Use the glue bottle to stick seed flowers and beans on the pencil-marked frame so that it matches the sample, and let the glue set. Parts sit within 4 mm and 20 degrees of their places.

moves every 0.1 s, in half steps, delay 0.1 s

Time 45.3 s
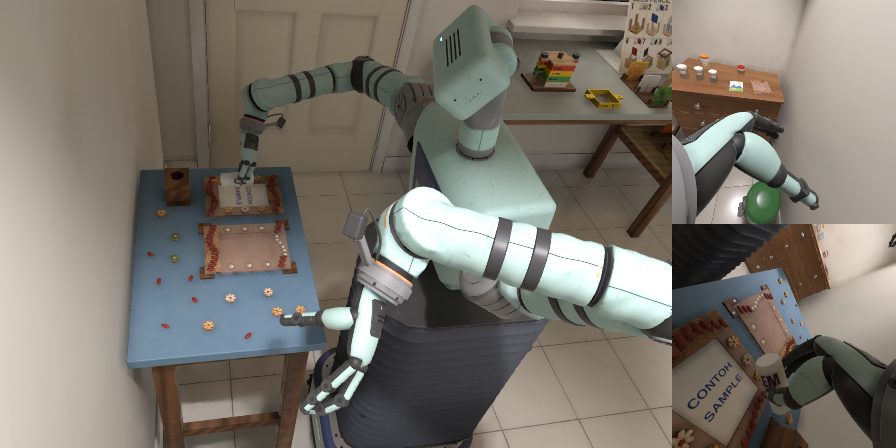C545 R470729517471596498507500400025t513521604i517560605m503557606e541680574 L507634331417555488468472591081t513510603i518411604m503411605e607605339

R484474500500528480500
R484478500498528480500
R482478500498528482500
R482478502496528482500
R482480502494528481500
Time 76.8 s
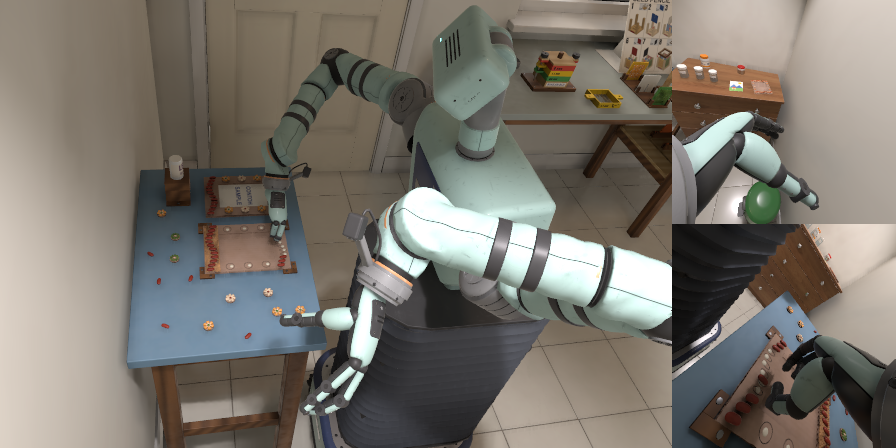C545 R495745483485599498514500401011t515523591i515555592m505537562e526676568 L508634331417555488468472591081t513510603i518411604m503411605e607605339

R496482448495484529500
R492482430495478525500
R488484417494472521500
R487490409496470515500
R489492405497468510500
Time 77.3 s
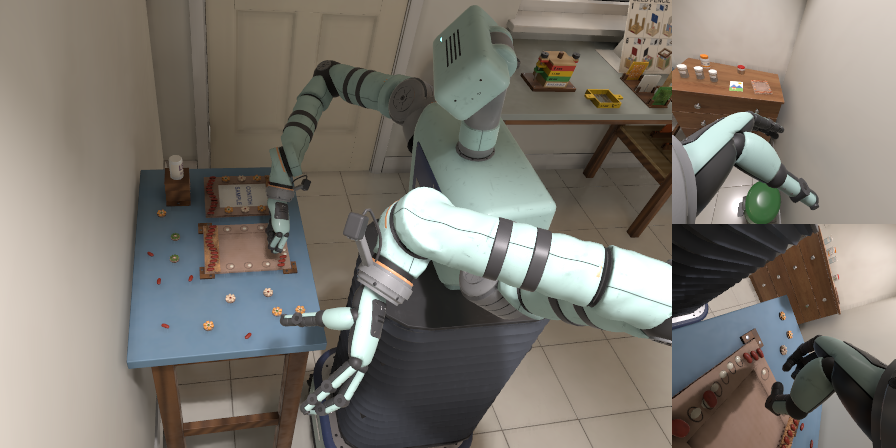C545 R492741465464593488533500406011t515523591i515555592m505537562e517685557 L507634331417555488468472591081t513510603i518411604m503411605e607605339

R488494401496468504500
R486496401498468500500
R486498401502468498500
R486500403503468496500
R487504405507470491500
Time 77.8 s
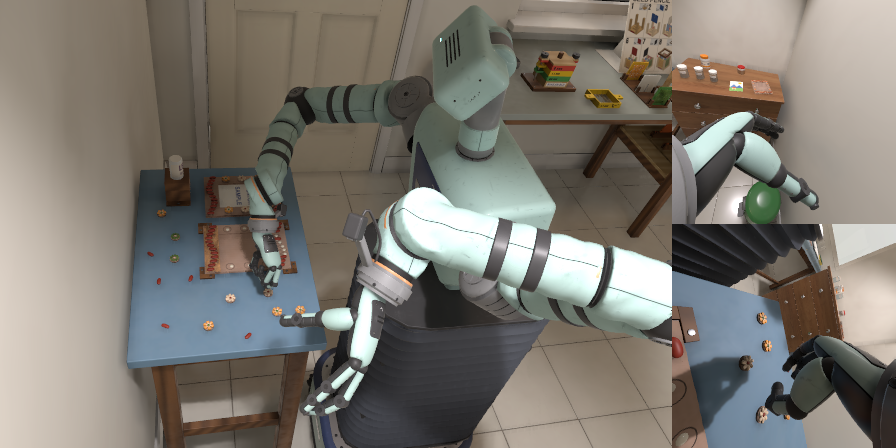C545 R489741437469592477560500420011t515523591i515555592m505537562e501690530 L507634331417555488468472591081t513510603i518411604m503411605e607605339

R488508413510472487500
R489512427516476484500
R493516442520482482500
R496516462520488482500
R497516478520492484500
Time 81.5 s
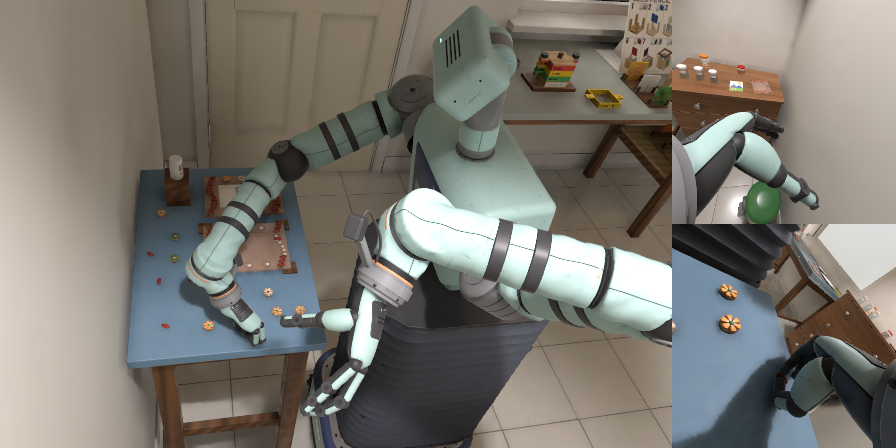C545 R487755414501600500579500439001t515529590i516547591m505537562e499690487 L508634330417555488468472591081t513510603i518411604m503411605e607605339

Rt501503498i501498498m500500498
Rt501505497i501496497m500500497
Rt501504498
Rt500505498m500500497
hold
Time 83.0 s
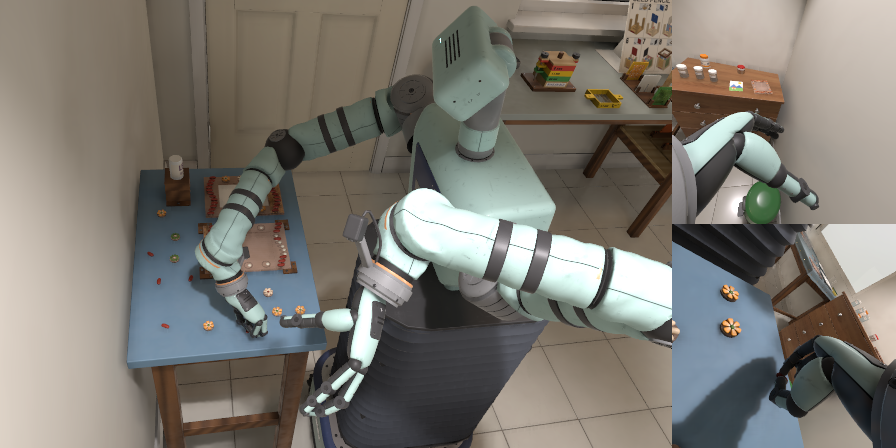C545 R487750415490599488578500437000t515530589i516546591m505538553e498691497 L508634330417555488468472591081t513510603i518411604m503411605e607605339

R512466549480518518500e504492598
R515470561482524516500
R518474568486526514500
R519480576491530509500
R520486580495532507500
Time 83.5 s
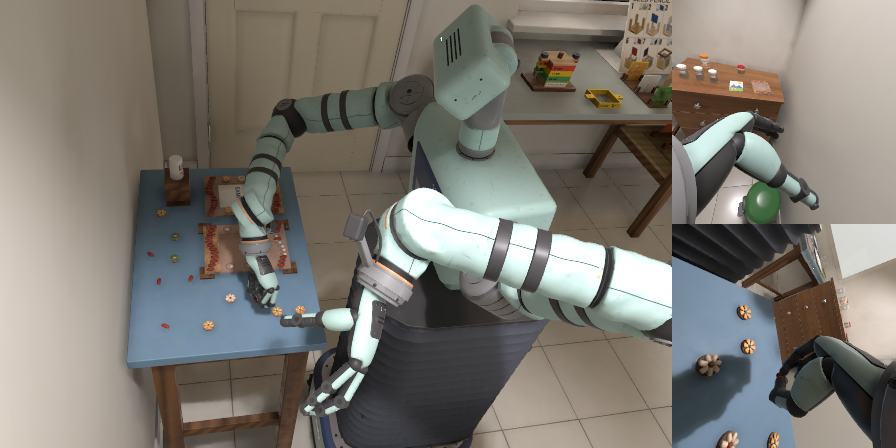C545 R490741433469593478560500420000t515530589i516546591m505538553e501688530 L508634331417555488468472591081t513510603i518411604m503411605e607605339

R520492582496534504500
R520494582498534502500
R520498582500534500500
R520500582500534498500
R520502582501534494500
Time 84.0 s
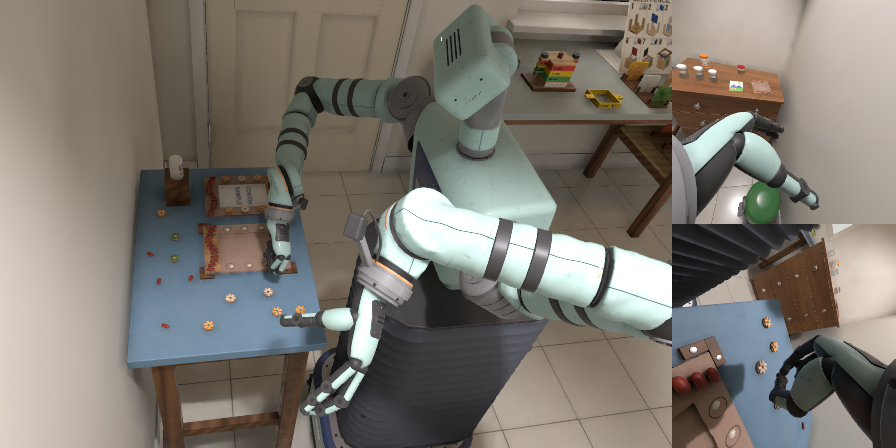C545 R495740456462592487531499405000t515530589i516546591m505538553e514687553 L508634331417555488468472591081t513510603i518411604m503411605e607605339

R518504580503534492500
R517506577503532488500
R516508571502528484500
R513512561501524478500
R510514549501522474500
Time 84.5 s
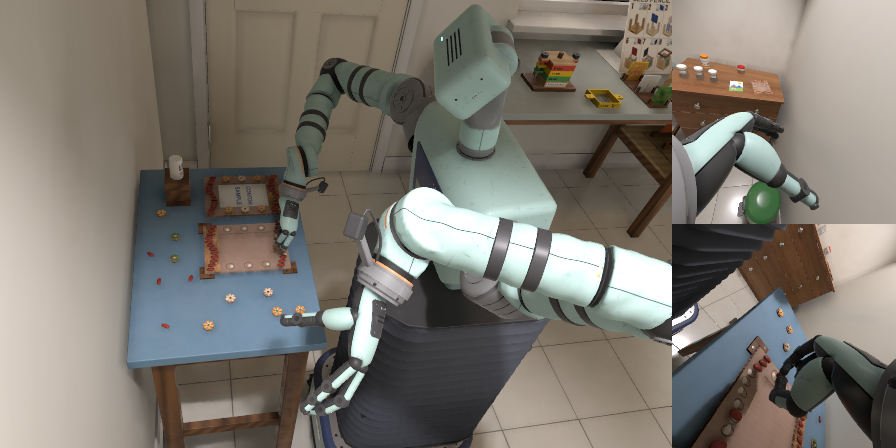C545 R499743476474596499502499400000t515530589i516546591m505538553e527680567 L508634331417555488468472591081t513510603i518411604m503411605e607605339

R508516535501516472500
R505514524501508472500
R502510514499504476500
R501508506498502482500
R502504502499502488500
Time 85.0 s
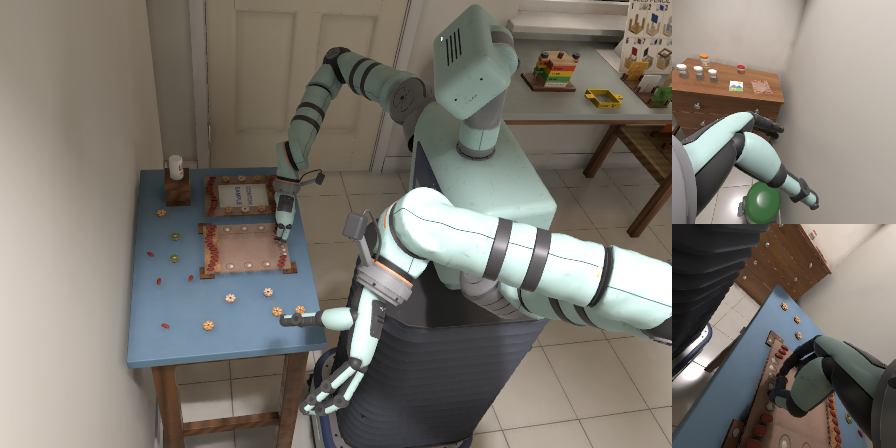C545 R500747482495600500493500400000t515530590i516546591m505538553e527675568 L507634331417555488468472591081t513510603i518411604m503411605e607605339

R502500500499500492500
hold
hold
R502498500
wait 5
R502498498t502505499i501494497
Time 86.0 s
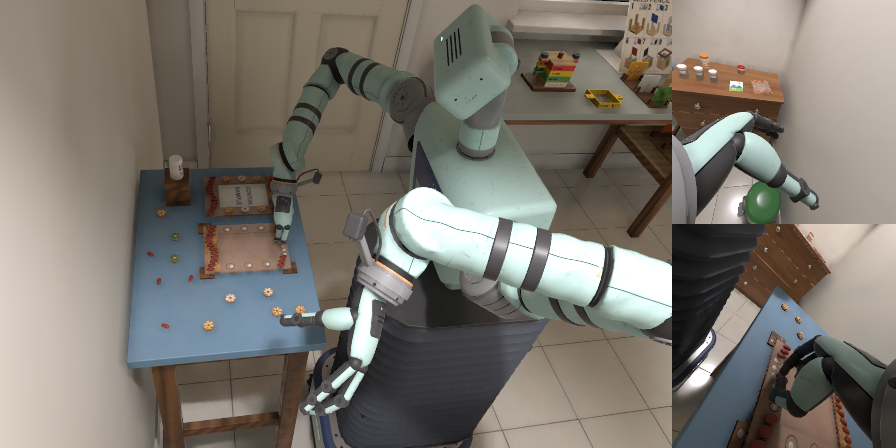C545 R501748482500600500493500400000t515530589i516546591m505538553e526675568 L508634331417555488468472591081t513510603i518411604m503411605e607605339

hold
hold
hold
R502500500
R502506500
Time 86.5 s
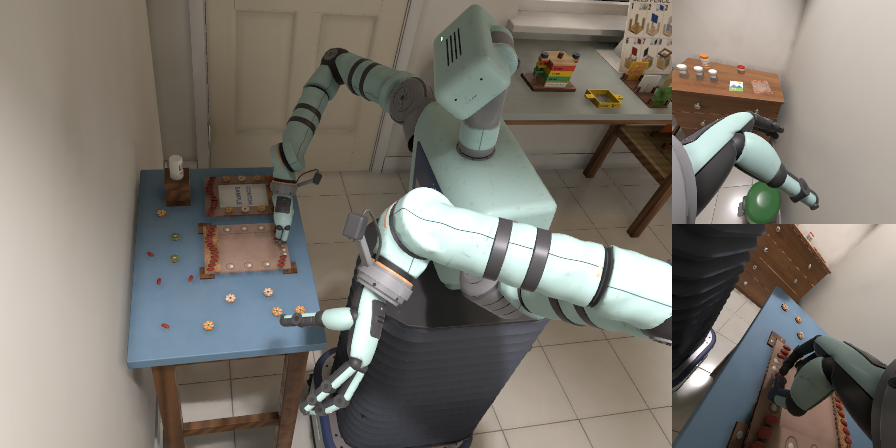C545 R501748482500600500493500400000t516530590i517546591m505538553e526676567 L508634331417555488468472591081t513510603i518411604m503411605e607605339

R502514498
R502518498
R502516500502502500500
R502508500t500504498i500496497
R502502500t500501499i500498499
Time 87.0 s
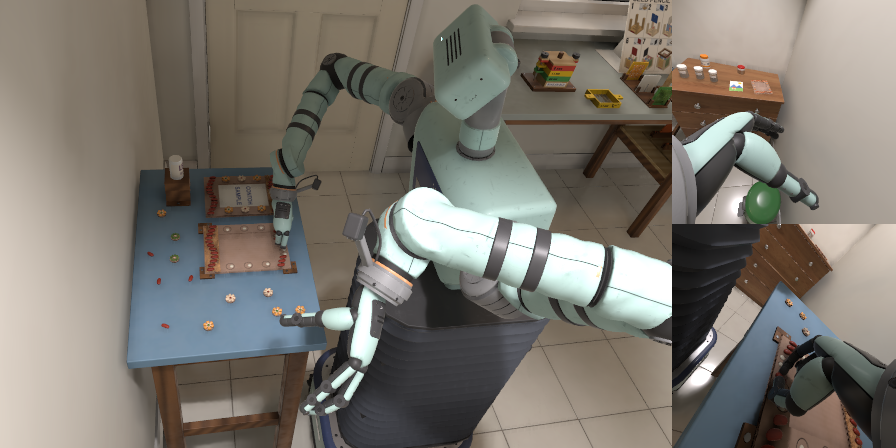C545 R501753482501600500493500400000t516530590i517546591m505538553e525679566 L507634331417555488468472591081t513510603i518411604m503411605e607605339

Rt500499500i500501500
Rt500499500
Rt500498500i500502500
Rt500497500i500503500
Rt500496500i500504500
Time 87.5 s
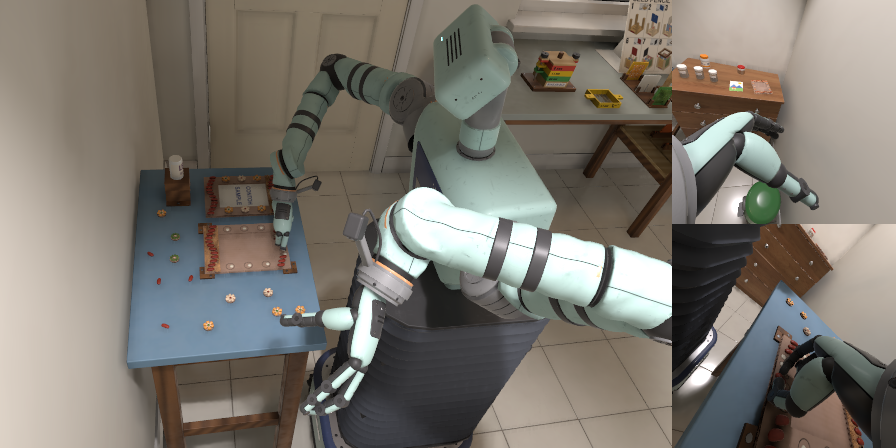C545 R501753482500600500493501400003t516528590i516548591m505538553e525679566 L508634331417555488468472591081t513510603i518411604m503411605e607605339

Rt499498500i499505500m500499504
Rm500499506
Rm500499506
Ri499501500m500500505
Rm500500504
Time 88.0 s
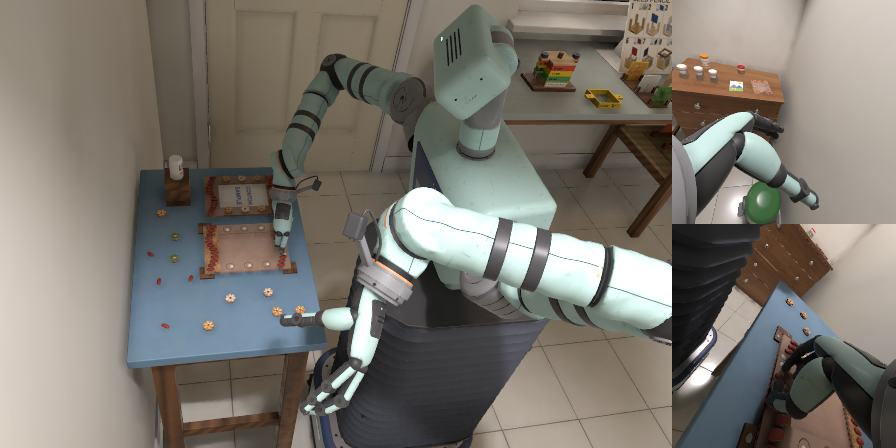C545 R501753482500600500493500400007t515526590i515553591m505537559e525679566 L508634331417555488468472591081t513510603i518411604m503411605e607605339

hold
hold
R506496501
R512494501
R516494500
R516496500
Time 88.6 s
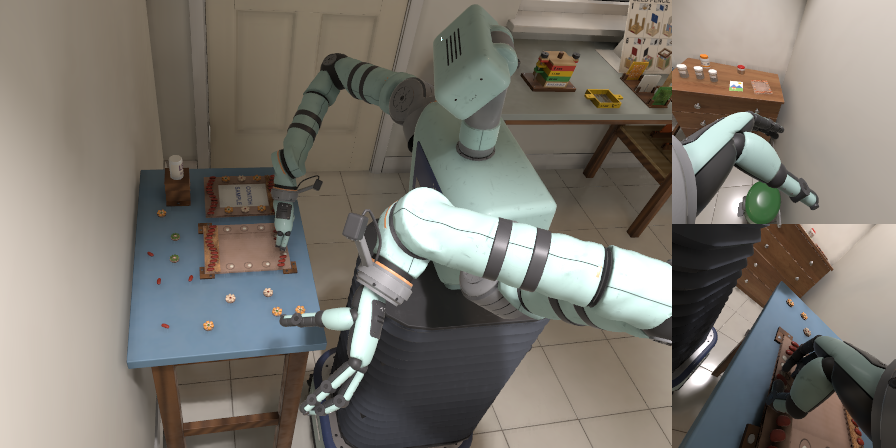C545 R502752482500600500493500400007t515526591i515554591m505537562e526679567 L507634331417555488468472591081t513510603i518411604m503411605e607605339

R514500498
R510502499
hold
hold
Rt500502500i500498500
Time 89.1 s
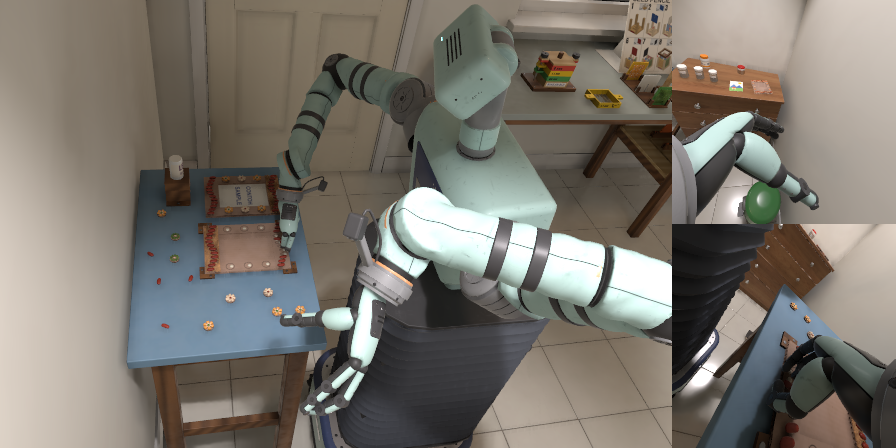C545 R504753482500600500493500400007t515526591i515554591m505537562e527679567 L507634331417555488468472591081t513510603i518411604m503411605e607605339

Rt500505500i501495500
hold
Ri501495500
Rt500502500i500497500
Rt500502500
Rt500500499i500498499
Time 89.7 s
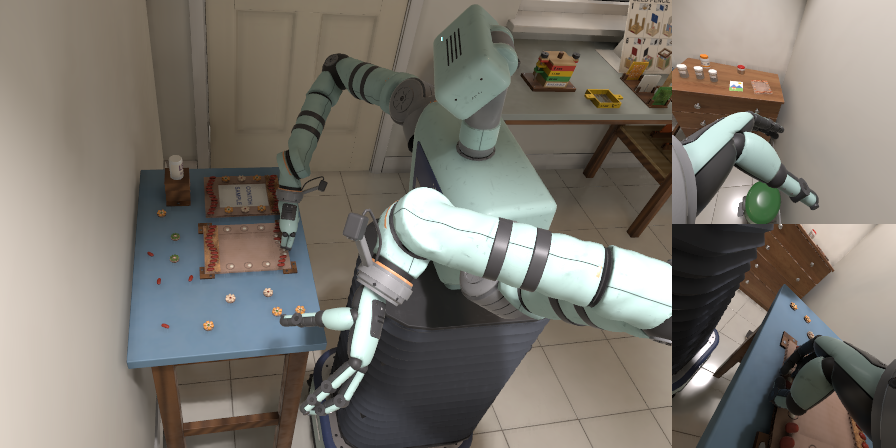C545 R504753482500600500493500400000t515531591i516547591m505537562e527679567 L508634331417555488468472591081t513510603i518411604m503411605e607605339

Rt500501500i500500501
Rt500501499i500499499
R496496500t500501500i500501500
R490496501
R488498501
R488498501
R490498501
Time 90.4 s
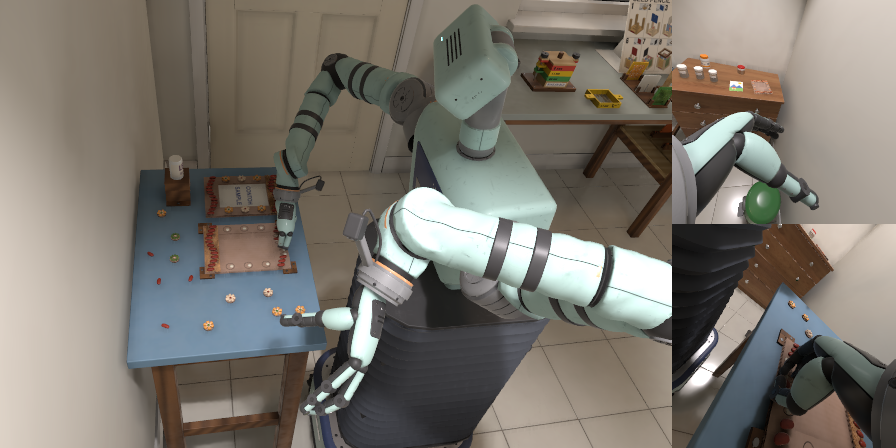C545 R502753482501600500493501400000t515532590i516547591m505537562e526679567 L507634331417555488468472591081t513510603i518411604m503411605e607605339

hold
R504496502
R510496501t500502500i500498500
R508498501t499504500i500496500
Ri500496500
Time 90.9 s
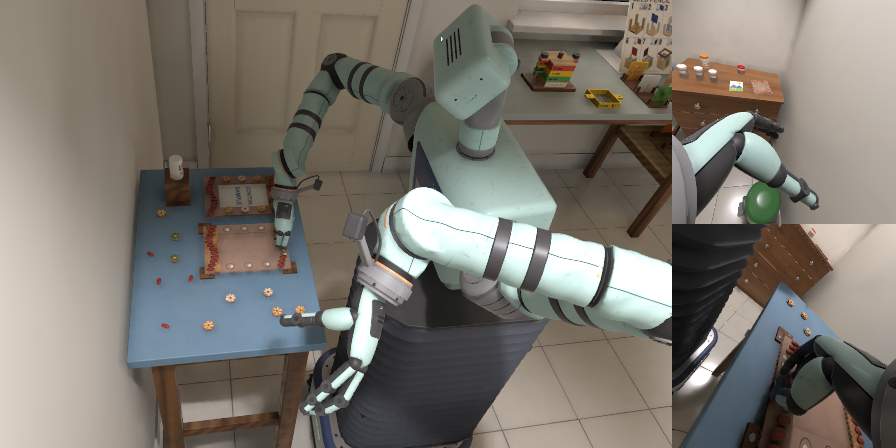C545 R502753482500600500493500400000t515532590i516547591m505537562e526679567 L507634331417555488468472591081t513510603i518411604m503411605e607605339

R498498500t500499500i500499500
R496498500t501502499i501497499
R496496500t501505497i501495497m500500497
R498496500i501495497
Rt501506497i501495497
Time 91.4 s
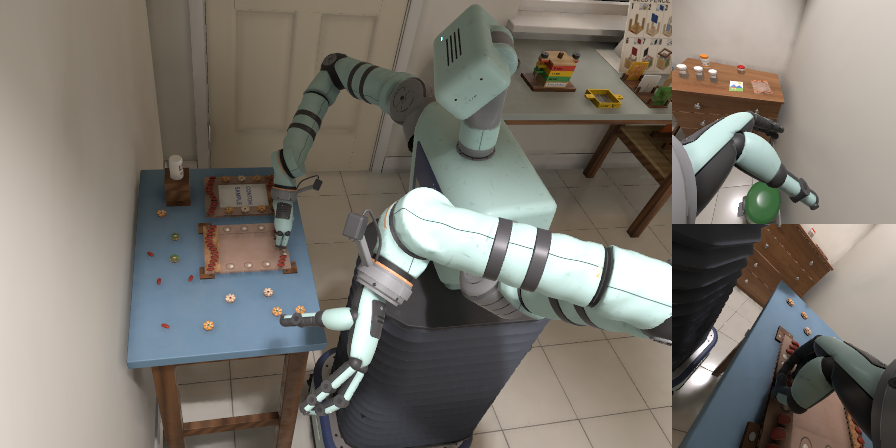C545 R501753482501600500493501400000t515535590i516544591m506537561e526678567 L507634331417555488468472591081t513510603i518411604m503411605e607605339

Rt501505498i501496498m500500497
R504496500t500503499i500498499
R508492499i500497498m500500497
R508486501t500504498i500496498m500500497
R504480502i501495497
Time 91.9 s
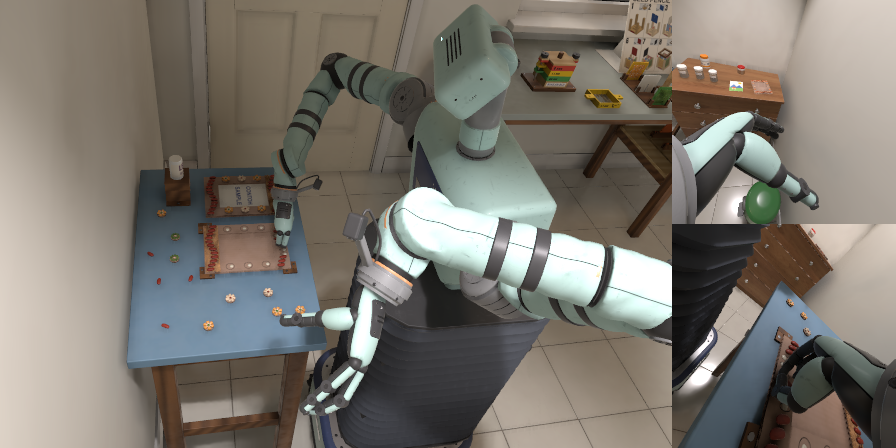C545 R502752482500600500493500400000t514535590i516544592m506537556e526678567 L507634331417555488468472591081t513510603i518411604m503411605e607605339

R494478501t501505497m500500498
R486480500t501506497i501494497m500501498
R482486500t501504498i500496498m500500498
R482490500t501502499i500498499m500501499
Rm500500501
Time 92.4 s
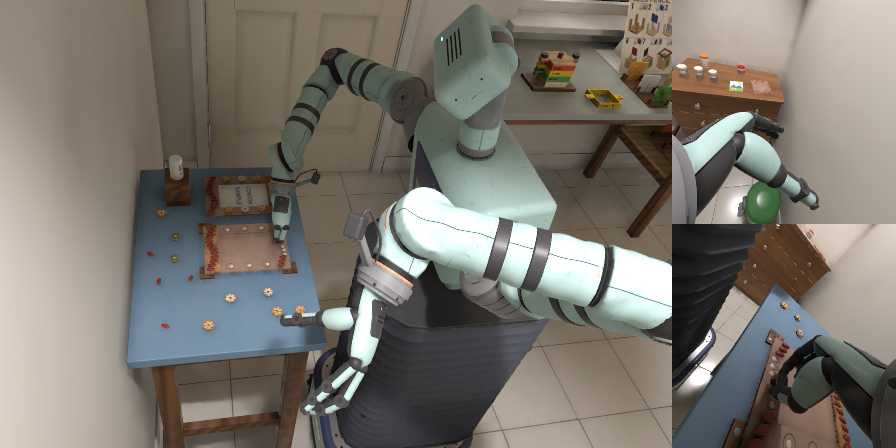C545 R498748482500600500493500400000t514535590i516544592m506537553e524675567 L507634331417555488468472591081t513510603i518411604m503411605e607605339

Rm500500503
R502498500t500501499
Rm500500502
Rm500500502
hold
hold
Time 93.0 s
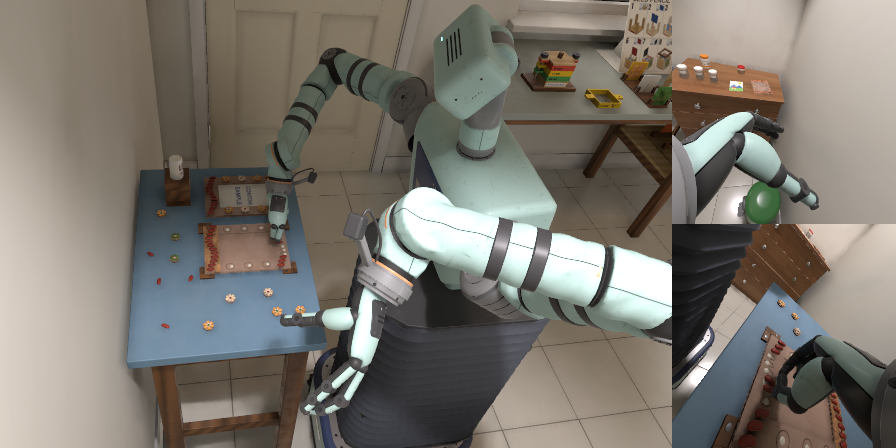C545 R497747482500600500493501400000t514535590i516544592m506537557e524675567 L508634331417555488468472591081t513510603i518411604m503411605e607605339

R502496500500500504500t500500499i500500499
R502494500501500506500t500495500i499505500m500500502
R500492500501500512500t500490502i499510500m500501503
R498488498502502518500t500489501i498511500m500500502
R493484495501506522500i499508500m500500502
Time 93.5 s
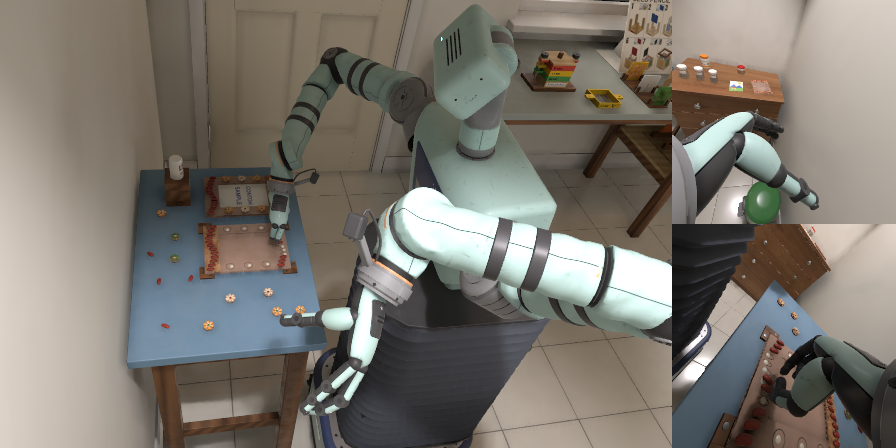C545 R497746482492600501492501400006t514527591i515552591m506538560e526675567 L507634331417555488468472591081t513510603i518411604m503411605e607605339

R487484491503512526500m500499503
R478484486505518526500t500499500i500501500
R468484482505522526500
R459484477505528522500
R455486473504532518500
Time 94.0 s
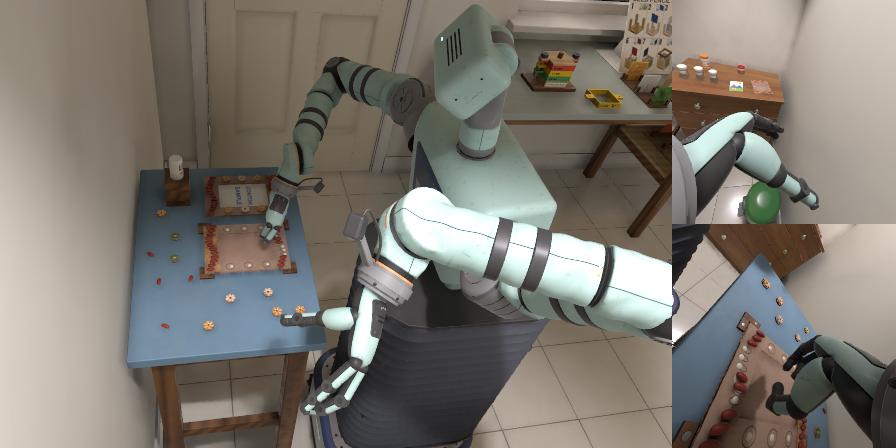C545 R489742478471595509474501403011t514523591i514556591m506537562e527684565 L508634331417555488468472591081t513510603i518411604m503411605e607605339

R453488473504534514500
R451490474503536512500
R450492472503536510500
R450494470505536505500
R448496470504536503500
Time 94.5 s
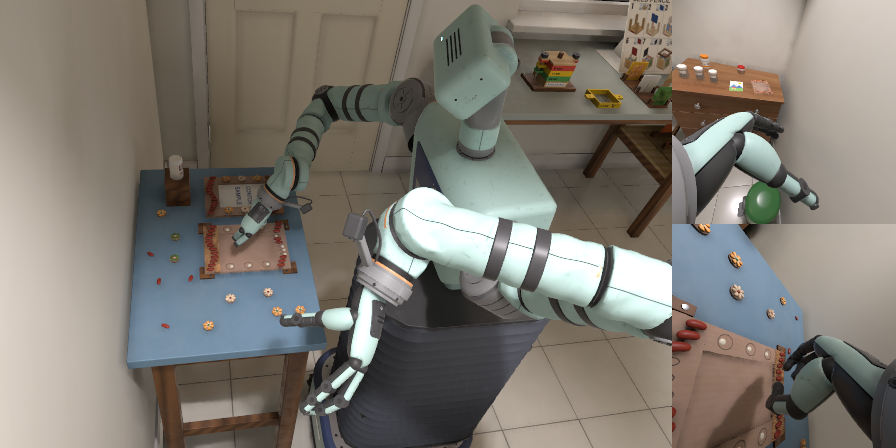C545 R476741471467592520446500416011t514523591i514556591m506537562e522696555 L508634331417555488468472591081t513510603i518411604m503411605e607605339

R448496470502536504500
R450496470500536502500
R450496470500534502500
R448498470500534500500
R448498472500536498500
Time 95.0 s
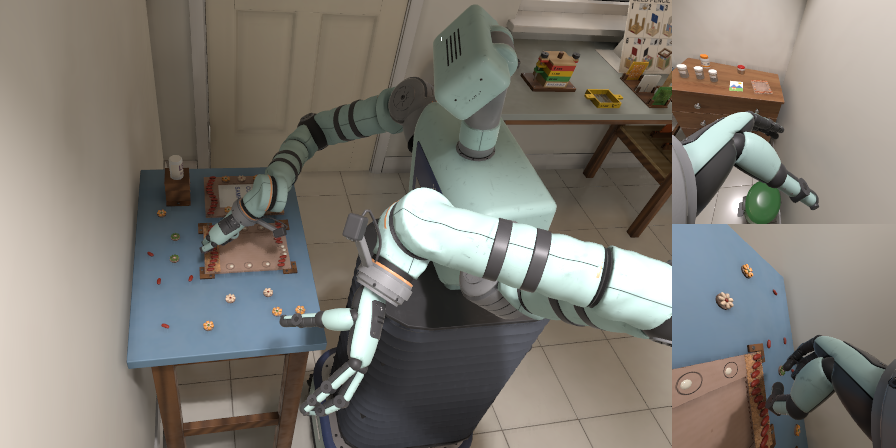C545 R460740462476592532419500441011t514523591i514556591m506537562e513706532 L508634331417555488468472591081t513510603i518411604m503411605e607605339

R450500472498536498500
R450500470496534498500
R450502472494534499500
R451502474492534499500
R453506473488534499500
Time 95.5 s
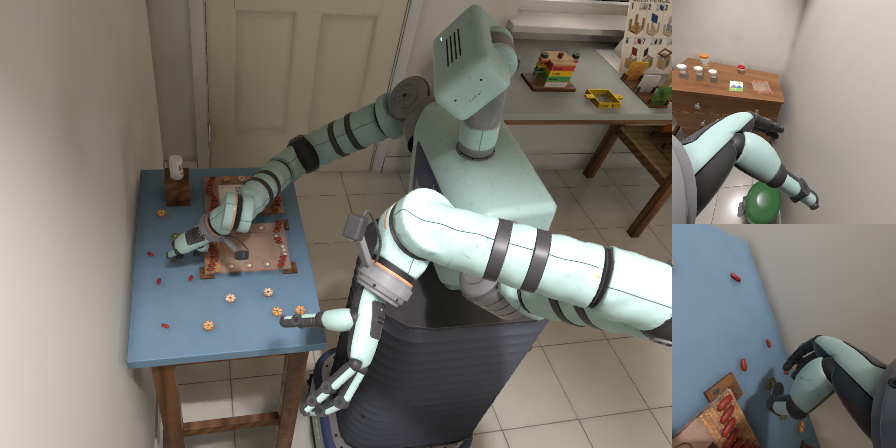C545 R446741454490594534404500472011t514523591i514556591m506537562e508707512 L508634331417555488468472591081t513510603i518411604m503411605e607605339

R455508475486532498500
R459510477480528498500e482478454
R463512480476524499500e486482467
R472514485474518499500e492492483
R481516490472514501500e498500496
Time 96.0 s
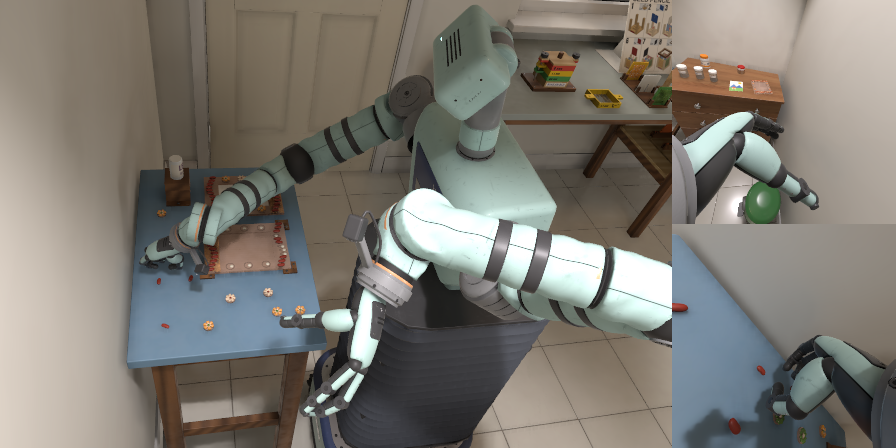C545 R435746447500599516400500498011t514523591i514556591m506537562e505703500 L508635330417555488468472591081t513510603i518411604m503411605e607605339

R490514497476508501500
R496512500480502500500
R500508500486500502500
R502502500492500501500
R502498502496500500500
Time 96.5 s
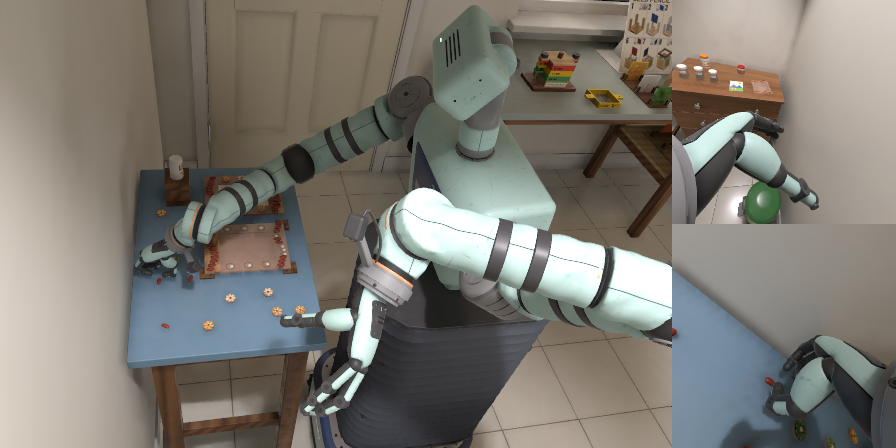C545 R434749446500600501400500501011t514523591i514556591m506537562e506704503 L508634331417555488468472591081t513510603i518411604m503411605e607605339

R502498502
hold
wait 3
R502498502500498500500
R500500502498496500500
R500502502498492500500
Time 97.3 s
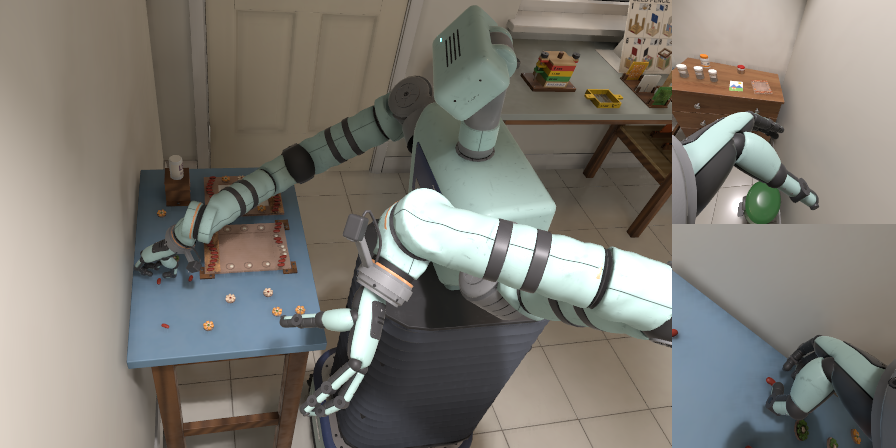C545 R434749446500600500400500501011t514523591i514556591m506537562e506704503 L508634330417555488468472591081t513510603i518411604m503411605e607605339

R500504502500486500500
R500508502500482500500
R500512502500480500500
R502512502500482500500
R502512502498486500500
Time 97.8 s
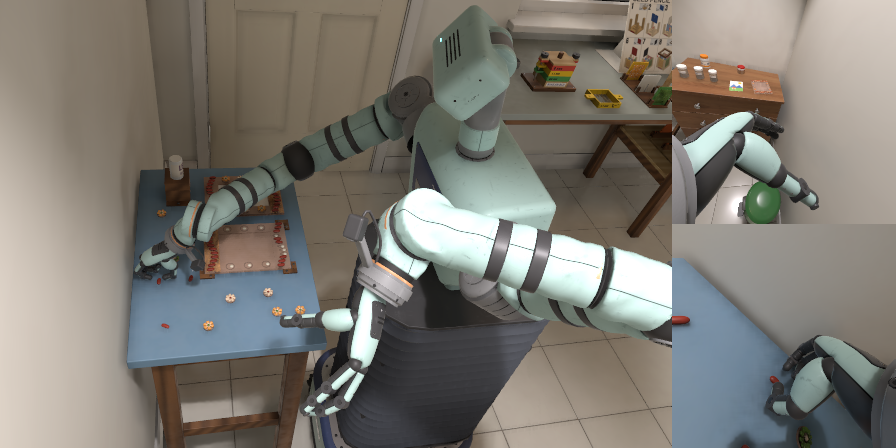C545 R433752446500600500401500487011t514523591i514556591m506537562e506704506 L508634331417555488468472591081t513510603i518411604m503411605e607605339

R500512502498490500500
R500510502
R502504502500498500500
hold
hold
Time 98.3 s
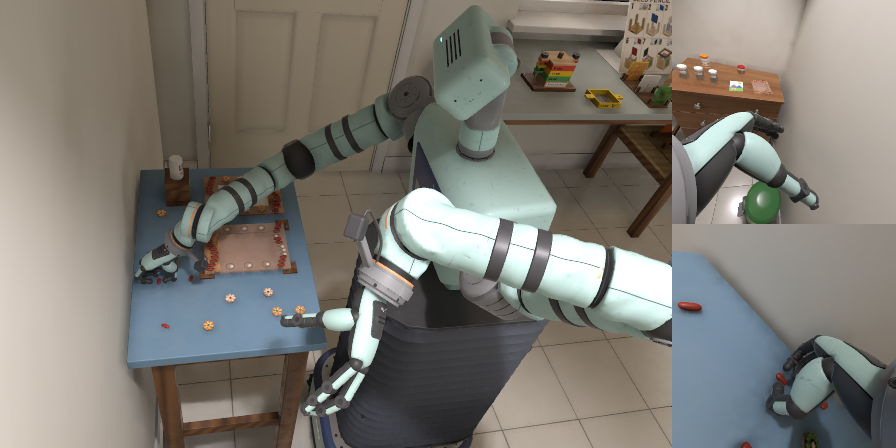C545 R433755446500600499402500479010t514524590i515556591m506537562e506704506 L508634331417555488468472591081t513510603i518411604m503411605e607605339

Rt501502500i500498501
Rt500505500i500496501
hold
Rt500503500i500496500
Ri500496501
Ri500496501
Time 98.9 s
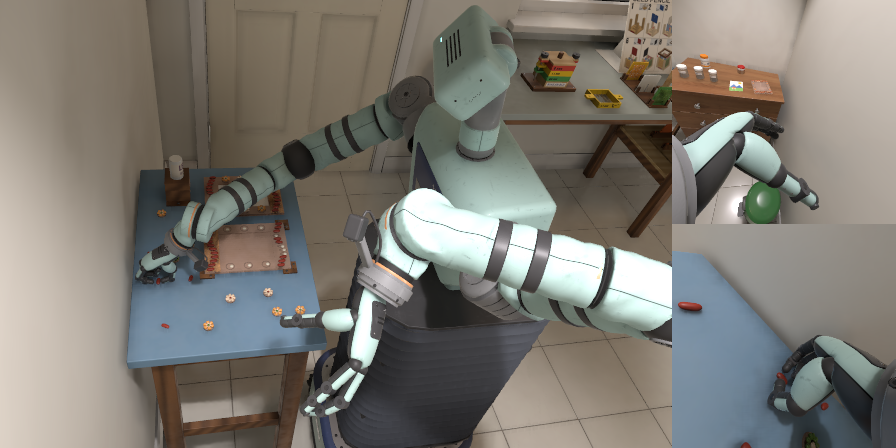C545 R433755446500600499402499479004t514528590i515552591m506537562e506704506 L508634330417555488468472591081t513510603i518411604m503411605e607605339

Rt500501501i500496501
Rt500502501i500496501
Rt500503500i500496500
R502502504t501500500i500500501
Rt501502499i500499499m500500499
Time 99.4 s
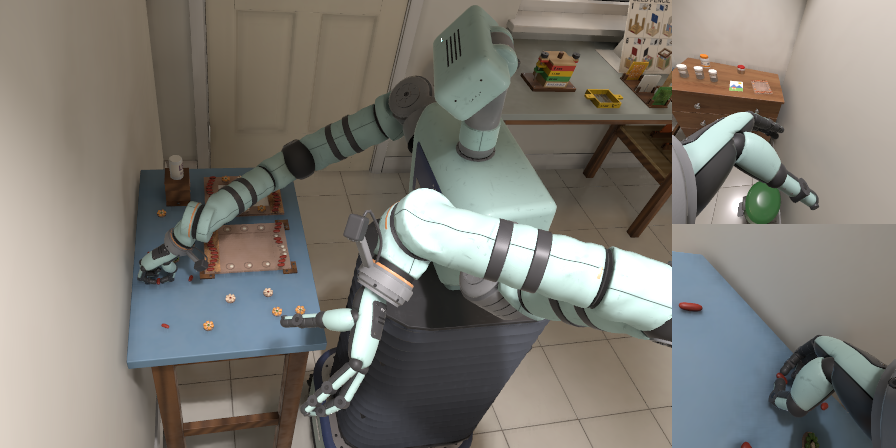C545 R433755446500600499402499479000t514529591i515547592m506537562e506704507 L508634331417555488468472591081t513510603i518411604m503411605e607605339

Rt501504498i501497498m500500497
Rt501505497i501496497
Ri501496498m500500497
Rt501505498i501495498m500500497
hold
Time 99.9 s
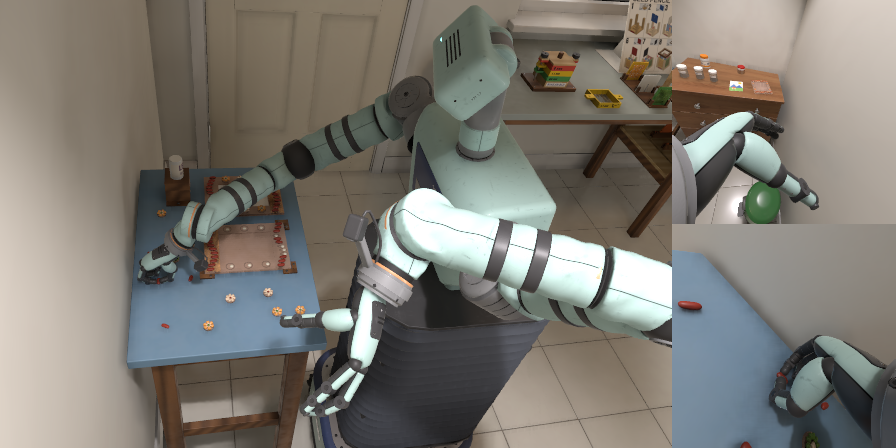C545 R433755446500600499402500479000t515530589i516546590m506537558e506704507 L508634331417555488468472591081t513510603i518411604m503411605e607605339

hold
R502498502502500500500m500500497
R504494502506500501500
R504486502510500503500
R506478501514498502500t500505498i500495498m500500498
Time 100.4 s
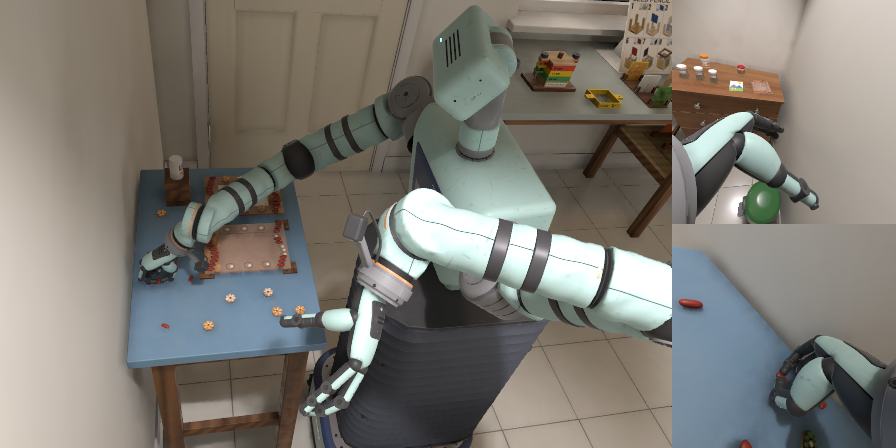C545 R433754446499600503402499479000t515530590i516546591m506537555e506704506 L507634331417555488468472591081t513510603i518411604m503411605e607605339

R513470505521494504500
R519464508525490505500
R528464515525486507500i501494497m500501499
R536466518525480507500e500498530
R545472521521474506500e503498542
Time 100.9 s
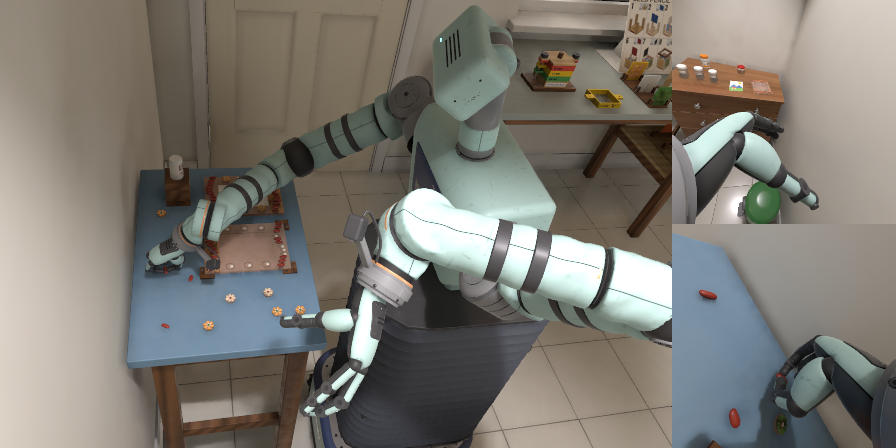C545 R439745449491596525405499467000t514530590i516546591m506538553e505703510 L508634330417555488468472591081t513510603i518411604m503411605e607605339

R551476524517470506500
R555480526513468505500
R558486527510468503500
R560490529508466503500
R560492529504466504500
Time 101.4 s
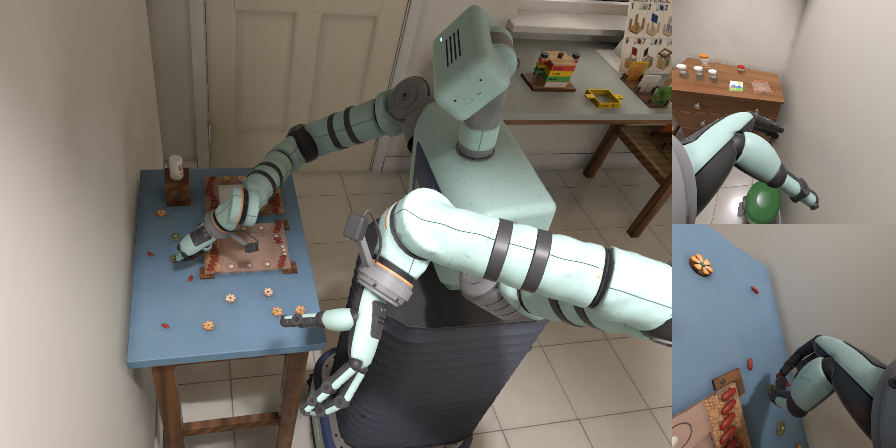C545 R453741457476592531420499440000t514530590i516546592m506538553e509704526 L508634331417555488468472591081t513510603i518411604m503411605e607605339

R560494529502466502500
R560496529502466500500
R560498529502466500500
R560498529500464498500
R562498529500464498500e524464566
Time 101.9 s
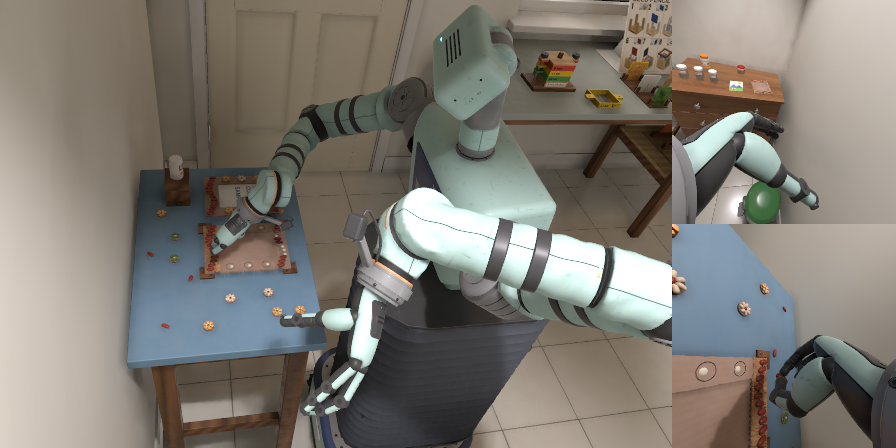C545 R467740464466591524441499420000t514530590i516546592m506538553e515702541 L508634331417555488468472591081t513510603i518411604m503411605e607605339

R562500529500466496500
R560502529497466494500
R560502527497464494500
R560504527497466492500
R558504527497466488500
